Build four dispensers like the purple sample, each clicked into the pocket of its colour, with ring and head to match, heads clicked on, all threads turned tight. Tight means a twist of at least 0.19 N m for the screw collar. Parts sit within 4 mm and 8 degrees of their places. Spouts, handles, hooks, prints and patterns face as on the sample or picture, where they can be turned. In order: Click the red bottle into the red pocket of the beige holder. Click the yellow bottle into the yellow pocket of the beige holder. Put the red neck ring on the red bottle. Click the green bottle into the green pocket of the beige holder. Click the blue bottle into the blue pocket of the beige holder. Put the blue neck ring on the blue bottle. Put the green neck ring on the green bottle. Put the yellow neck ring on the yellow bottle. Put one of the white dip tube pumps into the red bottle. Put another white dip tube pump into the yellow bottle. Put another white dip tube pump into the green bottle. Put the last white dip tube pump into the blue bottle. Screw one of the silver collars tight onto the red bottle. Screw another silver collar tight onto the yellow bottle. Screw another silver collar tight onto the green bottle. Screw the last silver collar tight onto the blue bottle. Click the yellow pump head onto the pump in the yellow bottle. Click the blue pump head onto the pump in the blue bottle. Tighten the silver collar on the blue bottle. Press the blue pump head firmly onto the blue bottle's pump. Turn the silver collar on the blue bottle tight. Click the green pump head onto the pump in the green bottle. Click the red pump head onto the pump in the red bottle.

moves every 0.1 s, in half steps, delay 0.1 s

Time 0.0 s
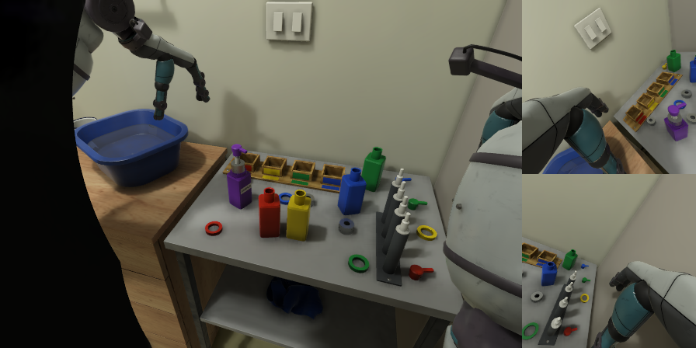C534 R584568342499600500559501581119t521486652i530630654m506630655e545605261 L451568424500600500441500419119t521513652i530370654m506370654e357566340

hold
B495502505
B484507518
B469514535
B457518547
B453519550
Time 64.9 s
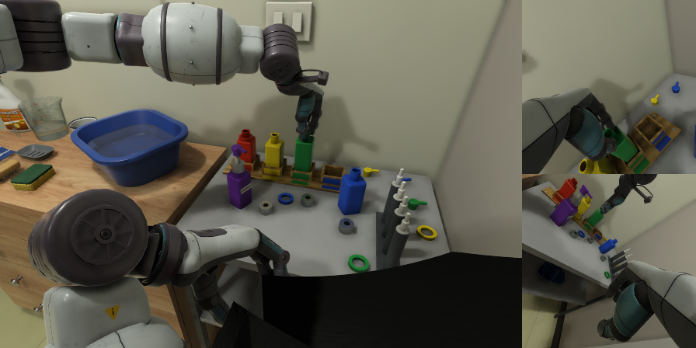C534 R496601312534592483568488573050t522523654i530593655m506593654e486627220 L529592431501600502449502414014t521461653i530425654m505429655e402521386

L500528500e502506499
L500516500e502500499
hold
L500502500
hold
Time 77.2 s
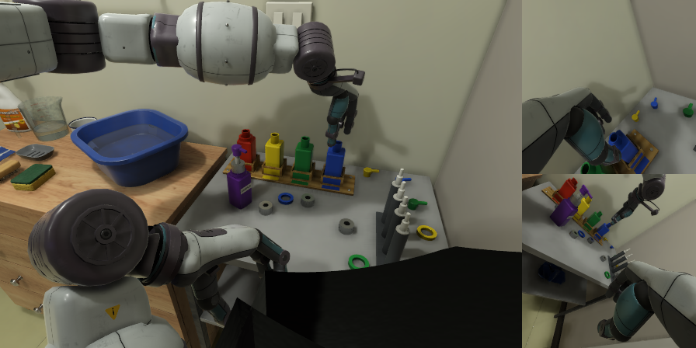C534 R496601312534592483568488573050t522523654i530593655m506593654e486627220 L549590424504600501440503420058t521493656i526388657m507440628e417522386

Lm501502475
Lm500500489
Lm500501495
Lt500495501i500502500
L497494499t500491502i500505502m500500499
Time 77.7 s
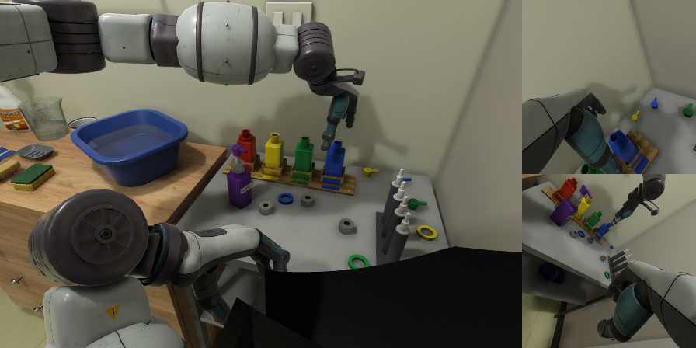C534 R496601312534592483568488573050t522523654i530593655m506593654e486627220 L549590424504600501440503420085t521513652i521371653m508446594e417522386

L494486496500498500500t500488501i500508502
L482480491500496500500t500489500i500510501
L470480483500496500500t500490500i500511501
L452488474500494500500t500491500i500510500
L440498467501492502500t500490500i500510500e445492500
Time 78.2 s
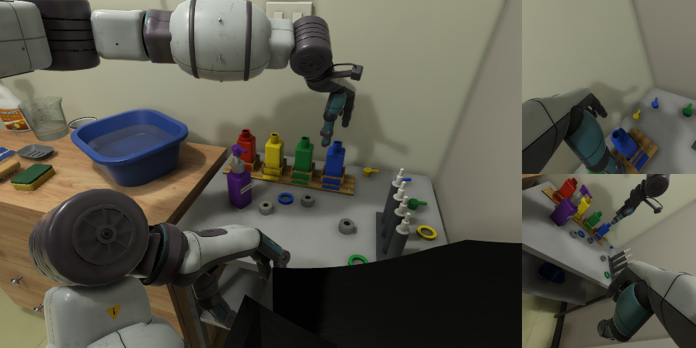C534 R496601312534592483568488573050t522523654i530593655m506593654e486627220 L546586422504600501442503419063t522498653i521383655m508446593e413521386

L434510463501492502500t500490496i500510499e442496499
L436514464501490502500t501490490i500510494e445502497
L436528464499490503500t501490485i501510488e446512494
L440532467499488503500t502492486i503509484e453514494
L443542468499488503500t501495490i501503492e456520492
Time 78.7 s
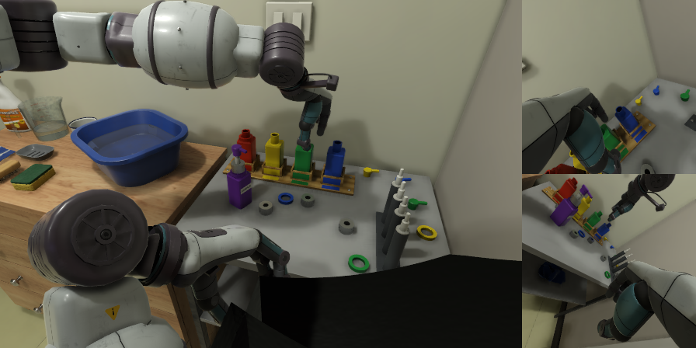C534 R496601312534592483568488573050t522523654i530593655m506593654e486626220 L528589412503600502449504414036t523480642i522402646m508446593e396522385

L448550469499488503500t501497494i501503492e463524493
L456558477501490502500i501503495e470526492
L464568480501490502500t500499498e483532492
L475568485500490500500t501499499e492534493
L483572488498490501500
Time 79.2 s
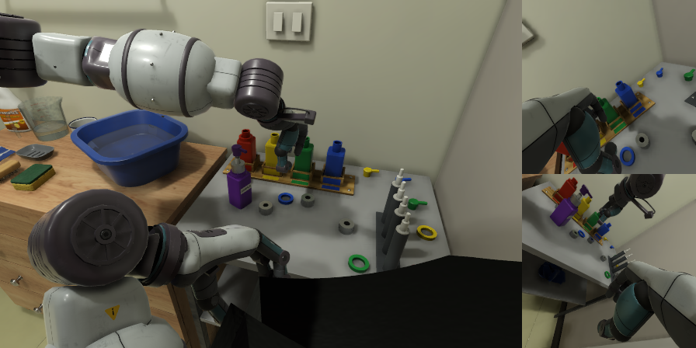C534 R496601312534592483568488573050t522523654i530593655m506593654e486627220 L516604405502600503458504409029t524476633i525408635m508446593e389529383

L490566494499492503500t500499500
L494558496501494502500t499500500
L497546499
L498536501500496500500e507514497
L500522500
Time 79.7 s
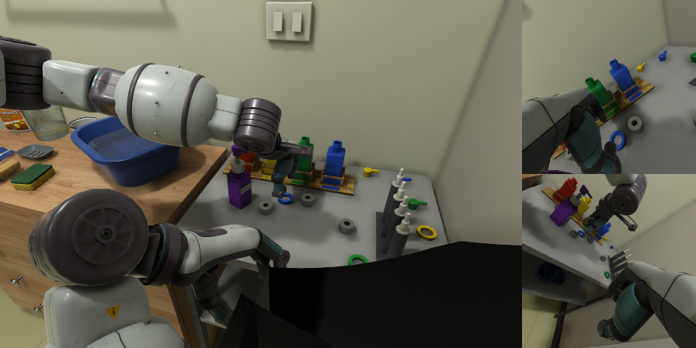C534 R496601312534592483568488573050t522523654i530593655m506593654e486627220 L514618404501600503463503407028t524475633i525408635m508446593e391537381

L500512500
L499508498
L500504500
hold
hold
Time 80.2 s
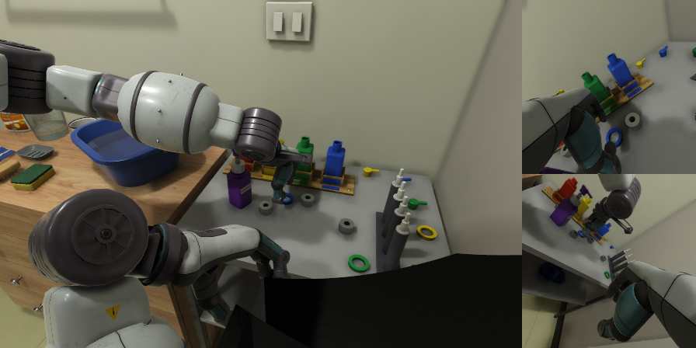C534 R496601312534592483568488573050t522523654i530593655m506593654e486626220 L514622404501600503464503407028t524475633i525408635m508446593e391538381

hold
L500506500
L498514501
L498520501
L498522501
L500528500
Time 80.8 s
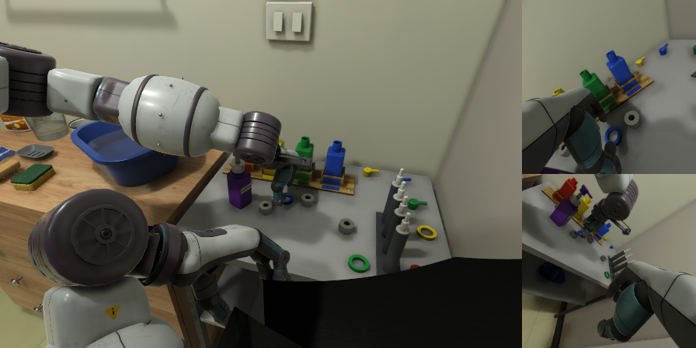C534 R496601312534592483568488573050t522523654i530593655m506593654e486626220 L514624404501600503464503407028t524475633i525408635m508446593e391539381

L500530500
L500526500e506508499
L500516500
L500508500
hold
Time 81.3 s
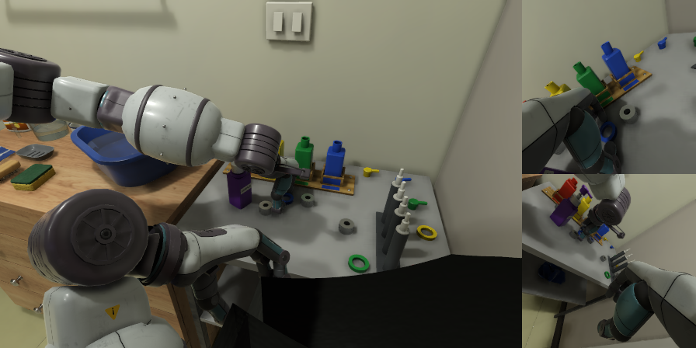C534 R496601312534592483568488573050t522523654i530593655m506593654e486626220 L514630404501600503464503407028t523475633i525408635m508446593e392542380

Lt501501501
Li500500501
L501506502500500500500t501499501i500501501
Lt501496501i501504501
L500504500t501495500i501505500
hold
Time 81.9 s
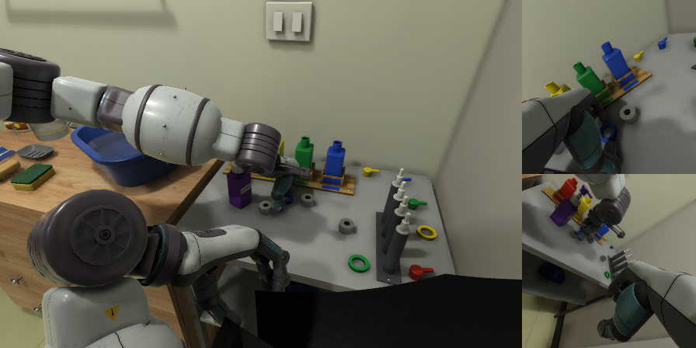C534 R495601312534592483568488573050t522523654i530593655m506593654e486626220 L514630404501600502464503407025t524474633i525410635m508446593e392542380

L498502501t500496500i500505500
L498502501t500499500i500501500
Lt500501500i500501500m500500499
Lt500499499i500502499m500501496
hold
Lt500497500i500503500m500500496
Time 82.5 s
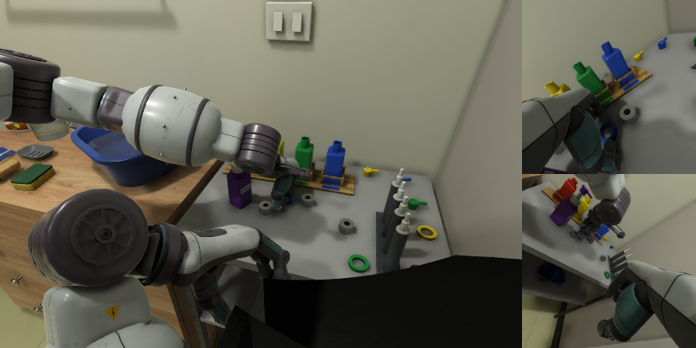C534 R496601312534592483568488573050t522523654i530593655m506593654e486626220 L514630404501600502464503407021t524471633i525414635m508446591e392542380

Li500503500m500500496
Lm500500496
Lt500497499i500504499m500500496
L500498500i501504499m500500496
L500490500
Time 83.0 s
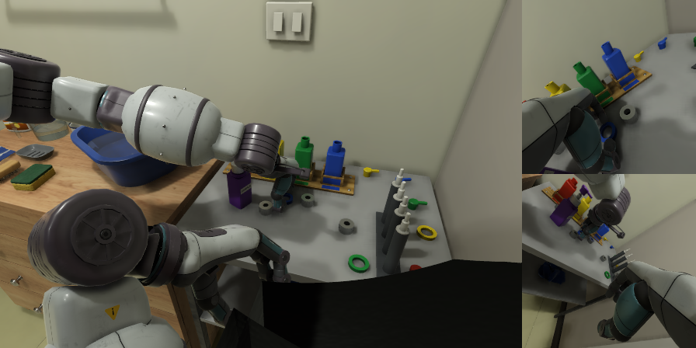C534 R496601312534592483568488573050t522523654i530593655m506593654e486626220 L514630404501600502464503407019t524470633i525414635m508446585e392542380

L500476500m500499497
L501450502
L505426502e495460509
L515410508e506450513
L530408517e520452515
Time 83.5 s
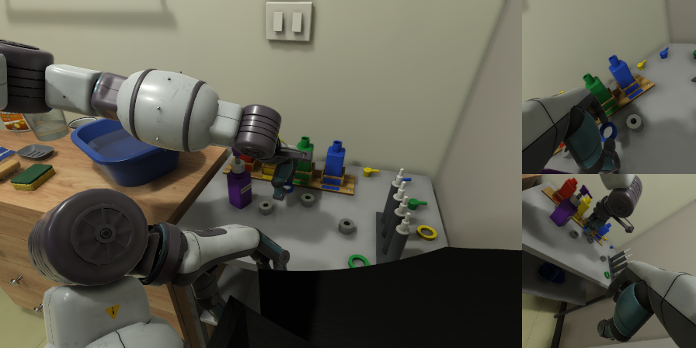C534 R495601312534592483568488573050t522523654i530593655m506593654e486626220 L515615405502600503464503407020t524470633i526414635m508445581e391535382

L548416526e538460515
L563424534e555464514
L571436542e565470511
L577448545e575476509
L582458547e578482505
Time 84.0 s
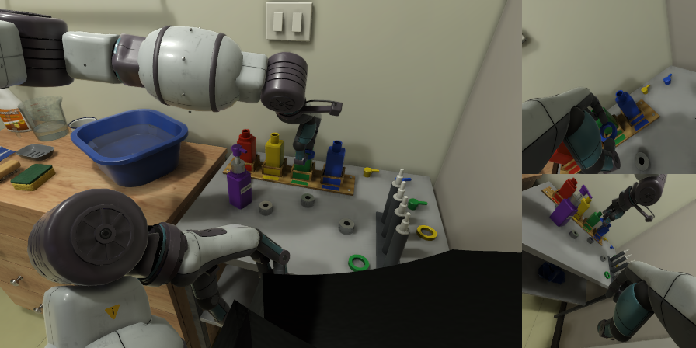C534 R496601312534592483568488573050t522523654i530593655m506593654e486626220 L531597414501600502464502407020t524470633i526414635m508445581e405526385

L582466547e580486502
L573480543e574492498
L561494535e563500497
L540508523e542506496
L519518513
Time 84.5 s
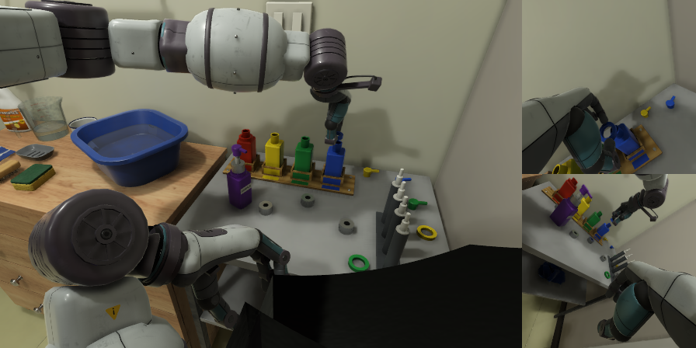C534 R496601312534592483568488573050t522523654i530593655m506593654e486627220 L548593424501600502464502407020t524470633i526414635m508445581e423524385

L505514506
L500512500
hold
hold
hold
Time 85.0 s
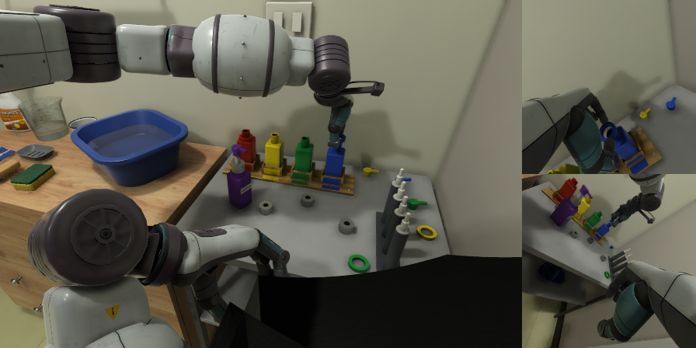C534 R496601312534592483568488573050t522523654i530593655m506593654e486626220 L549595425501600503464503407020t524470633i526414635m508445581e424526384

L502506499502500499500
L502512499
L502520499502500499500
L501524502
L500530500
L500530500
